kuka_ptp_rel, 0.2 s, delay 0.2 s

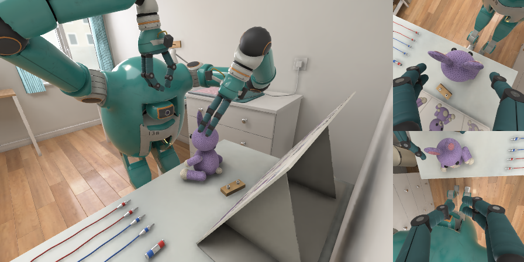R joints 141 66 -65 116 -49 95 -8, 336 -73 285, -3 14 -99, 13 -98 -15, 13, tips 0 -16 145, 12 14 146, -12 15 146. L joints 106 41 -44 85 -70 107 -165, 464 10 174, -34 -30 -89, -52 85 -9, 119, tips 0 69 146, 12 -68 147, -12 -66 147. Torso joints 382. Base. Camera 855 -341 380, -74 54 -40, 61 79 -5

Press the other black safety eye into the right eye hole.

R: GRIP(13.5)
L: PTP_REL {A1 0.66, A2 2.20, A3 0.70, A4 -0.49, A5 1.25, A6 2.09, A7 -1.04}
L: GRIP(124.6)
